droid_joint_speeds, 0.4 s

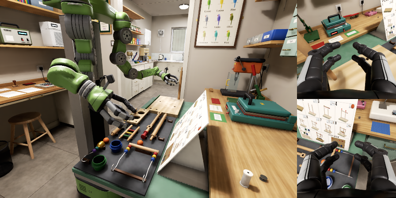R joints 54 -30 64 79 87 -110 63, 471 -398 245, 77 28 -58, 34 -94 0, 39, tips 18 -28 147, 18 27 146, -18 28 146, -18 -27 146. L joints 65 -18 49 65 109 -110 31, 462 440 213, 88 -38 -29, -44 -88 -18, 28, tips 19 22 147, 18 -22 146, -18 -22 146, -18 22 146. Torso joints 730. Base. Camera 691 -769 462, -35 88 -33, 93 38 3

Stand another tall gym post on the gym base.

[0.00, 0.00, 0.00, 0.00, 0.00, 0.00, 0.00, 0.69, 0.000, 0.000, 0.000, 0.000, 0.000, 0.000, 0.000, 0.000, 0.000, 0.000, 0.000, 0.000, -0.45, -0.24, 0.19, 0.30, -0.47, -0.15, 0.14, 0.78, 0.000, 0.000, 0.000, 0.000, 0.000, 0.000, 0.000, 0.000, 0.000, 0.000, 0.000, 0.000, 0.000, 0.000, 0.000, 0.000]
